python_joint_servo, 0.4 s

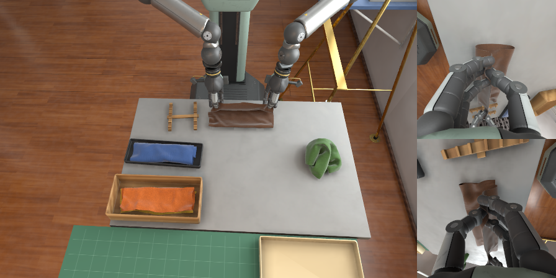R joints 111 15 -116 90 -62 9 -14, 611 -42 849, 22 7 -97, -98 -1 -22, 0, tips 0 -7 145, 23 -5 143, 0 10 149, -23 -5 144. L joints 109 41 -113 100 -62 6 -31, 606 185 850, 22 -17 -96, 97 0 23, 0, tips 0 7 145, 23 4 143, 0 -10 148, -23 4 145. Torso joints 606. Base. Camera 1445 10 1870, -54 -6 -84, -6 100 -4
right.servo_j([1.941, 0.261, -2.030, 1.577, -1.077, 0.155, -0.252])
right.gripper.move(0.000)
right.move_thumb(0.000, -0.007, 0.145)
right.move_index(0.023, -0.005, 0.143)
right.move_middle(0.000, 0.010, 0.149)
right.move_ring(-0.023, -0.005, 0.144)
left.servo_j([1.904, 0.713, -1.974, 1.742, -1.076, 0.109, -0.548])
left.gripper.move(0.000)
left.move_thumb(0.000, 0.007, 0.145)
left.move_index(0.023, 0.004, 0.143)
left.move_middle(0.000, -0.010, 0.148)
left.move_ring(-0.023, 0.004, 0.145)
torso.move(0.606)
base.move(0.000, 0.000, 0.000)

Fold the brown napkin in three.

right.servo_j([1.860, 0.111, -2.099, 1.155, -1.124, 0.476, -0.482])
right.gripper.move(0.001)
right.move_thumb(0.000, 0.010, 0.136)
right.move_index(0.023, -0.005, 0.144)
right.move_middle(0.000, -0.006, 0.142)
right.move_ring(-0.023, -0.009, 0.142)
left.servo_j([1.842, 0.536, -2.009, 1.361, -1.144, 0.386, -0.704])
left.move_thumb(0.000, -0.010, 0.136)
left.move_index(0.023, 0.004, 0.142)
left.move_middle(0.000, 0.006, 0.142)
left.move_ring(-0.023, 0.008, 0.142)
